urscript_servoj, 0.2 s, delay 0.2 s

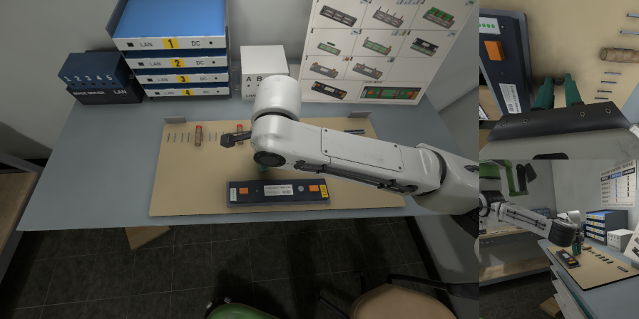R joints 27 68 -98 123 67 -95 152, 711 219 24, 0 0 -100, 82 58 0, 24. Torso joints 435. Base. Head 18 65. Camera 500 214 474, 40 13 -91, 31 -95 0
servoj([0.4644, 1.1824, -1.7127, 2.1482, 1.1668, -1.6667, 2.6464])
rq_move(191)
set_torso([0.435])
set_base([0.000, 0.000, 0.0000])
set_head([0.3168, 1.1341])

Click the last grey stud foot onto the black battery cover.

servoj([0.4655, 1.1812, -1.7141, 2.1502, 1.1655, -1.6671, 2.6476])
rq_move(255)
set_base([0.000, 0.000, 0.0003])
